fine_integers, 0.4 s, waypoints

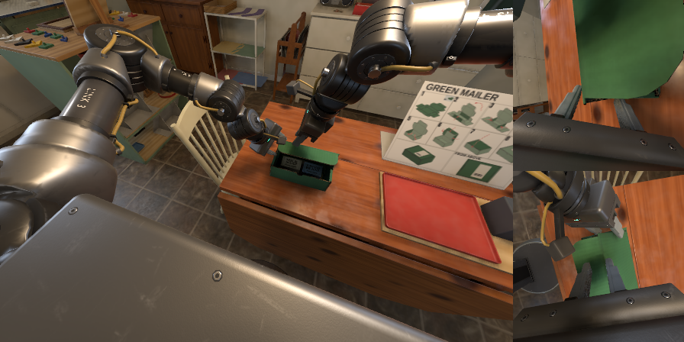R 518 37 955, 15 28 -95, 99 -1 16, 26. L 570 103 850, 52 -40 -75, -70 30 -65, 57. Base. Head 20 55. Camera 115 25 1318, 55 20 -81, 34 -94 0
51772,3744,95538,-21186,-21493,-4707,2563,56973,10272,84969,-14305,23228,-9590,5738,0,0,0,3510,9519

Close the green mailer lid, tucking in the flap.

51695,3814,92679,-20948,-21102,-3840,5986,56998,10276,83629,-14277,23315,-9420,5867,1,1,-9,3510,9519
